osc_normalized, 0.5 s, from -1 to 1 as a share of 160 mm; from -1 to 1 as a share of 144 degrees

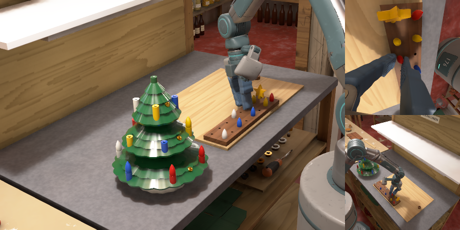R 499 -91 37, -26 4 -97, -95 17 26, 17. Camera -447 891 690, 72 -53 -45, -61 -79 -6

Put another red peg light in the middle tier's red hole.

[0.006, 0.005, 0.064, 0.000, 0.000, 0.000, 0.79]
